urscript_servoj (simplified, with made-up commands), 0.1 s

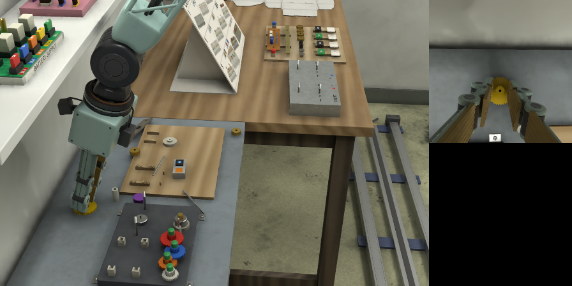R joints 3 42 103 -6 17 10, 910 -55 33, 31 -5 -95, -13 -99 0, 26. Torso joints 28. Base. Camera 542 870 759, 9 -84 -53, -99 -10 0
servoj([0.0505, 0.7268, 1.7977, -0.1034, 0.2963, 0.1756])
rq_move(218)
set_torso([0.028])
set_base([0.000, 0.000, 0.0000])

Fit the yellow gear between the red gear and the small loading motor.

servoj([0.0509, 0.7273, 1.8004, -0.1087, 0.2841, 0.1808])
set_base([0.000, 0.000, -0.0001])
